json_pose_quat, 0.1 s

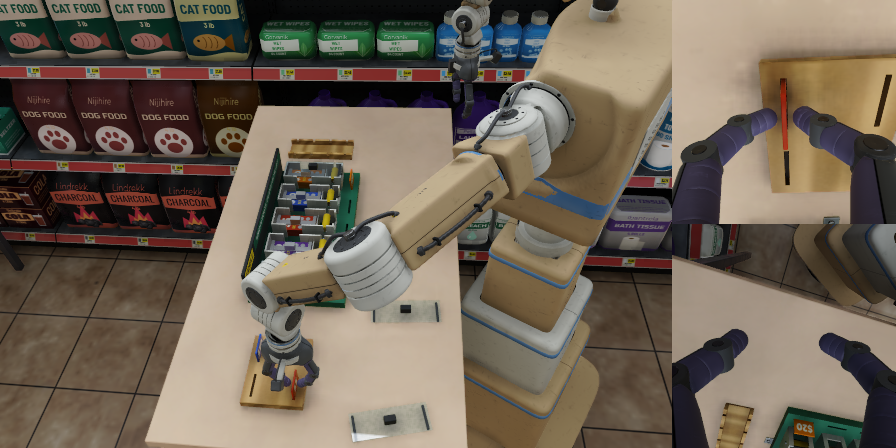R 325 -188 177, 0 0 -100, -70 71 0, 54, tips 0 -36 146, 0 35 146. L 249 599 43, 0 0 -100, 86 51 0, 11, tips 0 15 145, 0 -13 146. Base. Camera -189 956 1051, 44 -53 -72, -80 -59 -6
{"right": {"position": [0.325, -0.188, 0.177], "rotation": [0.002, 0.381, -0.924, -0.002], "gripper": 0.054, "thumb": [0.000, -0.036, 0.146], "index": [0.000, 0.035, 0.146]}, "left": {"position": [0.249, 0.599, 0.043], "rotation": [0.000, -0.497, -0.868, 0.000], "gripper": 0.011, "thumb": [0.000, 0.015, 0.145], "index": [0.000, -0.013, 0.146]}, "base": [0.000, 0.000, 0.000]}

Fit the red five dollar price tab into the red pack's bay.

{"right": {"position": [0.326, -0.188, 0.177], "thumb": [0.000, -0.035, 0.146], "index": [0.000, 0.036, 0.146]}, "left": {"rotation": [-0.001, -0.497, -0.868, -0.001], "gripper": 0.015, "thumb": [0.000, 0.016, 0.146], "index": [0.000, -0.016, 0.147]}}
